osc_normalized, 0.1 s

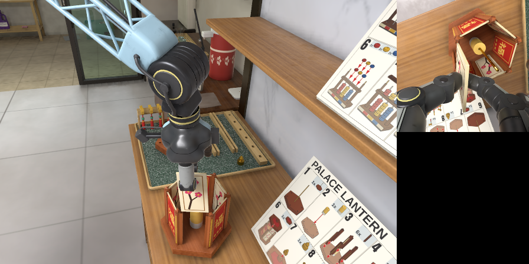R 518 -457 1064, 15 2 -99, 76 64 13, 0, tips 0 -11 174, 30 97 176, 0 9 177, -30 94 177. Base. Camera 174 -806 1533, 59 57 -57, 71 -70 3

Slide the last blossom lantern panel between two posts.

[0.000, -0.003, -0.016, 0.000, 0.000, 0.000, 0.99, 0.000, 0.000, 0.000, 0.000, 0.000, 0.000, 0.000, 0.000, 0.000, 0.000, 0.000, 0.000, 0.000, 0.000, 0.000]
